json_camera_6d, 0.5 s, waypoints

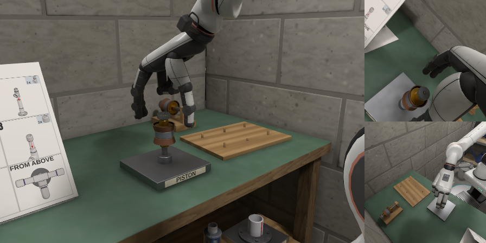R -43 -17 748, 0 96 29, -83 -16 53, 117, tips 22 -2 177, 34 134 178, 8 139 178, -14 57 94, -30 56 84. Base. Camera 1095, -1 -96 -28
{"arm": {"position": [-0.043, -0.017, 0.748], "rotation": [-0.557, 0.244, -0.794, -0.831, -0.158, 0.534], "gripper": 0.117, "thumb": [0.022, -0.002, 0.177], "index": [0.034, 0.134, 0.178], "middle": [0.008, 0.139, 0.178], "ring": [-0.014, 0.057, 0.094], "little": [-0.030, 0.056, 0.084]}, "base": [0.000, 0.000, 0.000]}

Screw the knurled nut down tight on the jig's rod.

{"arm": {"position": [-0.043, -0.016, 0.749], "rotation": [-0.256, 0.269, -0.928, -0.967, -0.075, 0.245], "gripper": 0.102, "thumb": [0.022, 0.006, 0.177], "index": [0.034, 0.126, 0.178], "middle": [0.009, 0.129, 0.178], "ring": [-0.014, 0.057, 0.093], "little": [-0.030, 0.056, 0.085]}, "base": [0.000, 0.000, 0.000]}
